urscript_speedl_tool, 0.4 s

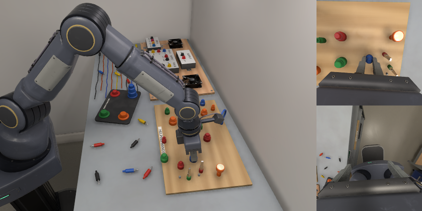R -434 347 240, 0 100 0, -90 0 -44, 110. L 97 634 495, 14 99 0, 2 0 -100, 20. Base. Camera 671, -2 64 76, 100 3 0

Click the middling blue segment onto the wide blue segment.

speedl(in_tool([0.001, 0.000, 0.000, 0.00, 0.00, 0.00]), a=5) # right
rq_move(0) # right
speedl(in_tool([-0.015, -0.039, -0.070, 0.00, 0.00, 0.00]), a=5) # left
rq_move(255) # left
set_base([0.000, 0.000, 0.000])
